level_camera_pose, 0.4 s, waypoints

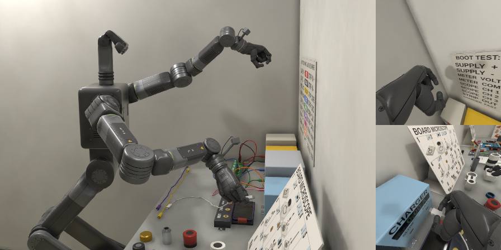R 177 504 1086, 59 80 2, -5 7 -100, 5, tips 19 33 106, 18 60 108, 6 45 63, -10 43 55, -22 42 50. L 348 81 1573, 43 90 -12, -78 30 -54, 9, tips 17 -30 107, 18 -64 108, 7 -44 74, -10 -40 66, -21 -39 59. Base. Camera 1339, -1 21 98, 100 5 0
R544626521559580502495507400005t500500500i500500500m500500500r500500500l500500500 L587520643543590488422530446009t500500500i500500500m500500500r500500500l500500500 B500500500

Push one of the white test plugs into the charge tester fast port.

R548636515545589492479502402000t500510494i503488493 Li500501499
